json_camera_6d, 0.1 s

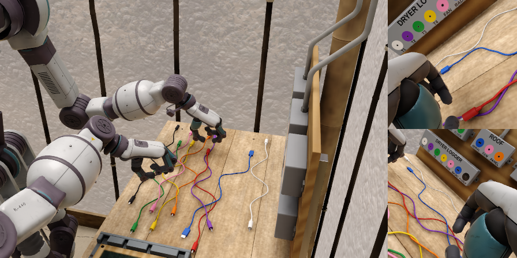R -104 146 1202, 25 80 55, 95 -31 2, 11, tips 24 36 133, 26 81 135, 8 55 93. L 58 48 1501, 8 80 60, -98 -4 18, 11, tips 24 -36 133, 26 -80 135, 9 -54 93. Base. Camera 872, 0 -85 -52
{"right": {"position": [-0.104, 0.146, 1.202], "rotation": [-0.186, -0.516, 0.836, 0.950, -0.312, 0.019], "gripper": 0.011, "thumb": [0.024, 0.036, 0.133], "index": [0.026, 0.081, 0.135], "middle": [0.008, 0.055, 0.093]}, "left": {"position": [0.058, 0.048, 1.501], "rotation": [-0.163, 0.602, -0.782, -0.984, -0.038, 0.176], "gripper": 0.011, "thumb": [0.024, -0.036, 0.133], "index": [0.026, -0.080, 0.135], "middle": [0.009, -0.054, 0.093]}, "base": [0.000, 0.000, 0.000]}

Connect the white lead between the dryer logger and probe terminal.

{"right": {"position": [-0.100, 0.148, 1.201], "rotation": [-0.178, -0.513, 0.840, 0.951, -0.308, 0.013], "gripper": 0.011, "thumb": [0.024, 0.036, 0.133], "index": [0.026, 0.081, 0.135], "middle": [0.008, 0.055, 0.093]}, "left": {"position": [0.063, 0.047, 1.502], "rotation": [-0.163, 0.606, -0.778, -0.983, -0.035, 0.178], "gripper": 0.011, "thumb": [0.024, -0.036, 0.133], "index": [0.026, -0.081, 0.135], "middle": [0.009, -0.054, 0.093]}, "base": [0.000, 0.000, 0.000]}
